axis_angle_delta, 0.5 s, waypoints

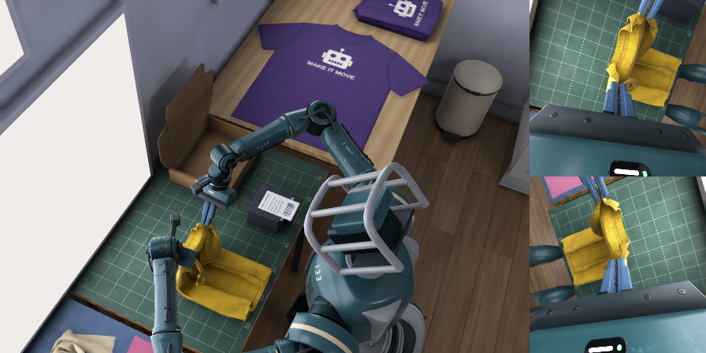R 489 -35 195, 3 45 -89, 100 -6 0, 3. L 490 98 186, 7 -42 -90, -99 -14 -1, 4. Base. Camera 12 729 1579, 23 -56 -79, -89 -45 6

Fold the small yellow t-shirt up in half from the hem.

right position: -5.5 -0.3 -0.3; rotation: -0.06 0.03 1.00 9.0; gripper: 0.1
left position: -5.1 -0.4 -0.3; rotation: 0.01 0.02 -1.00 9.0; gripper: 0.1
base: 0.0 0.0 0.0
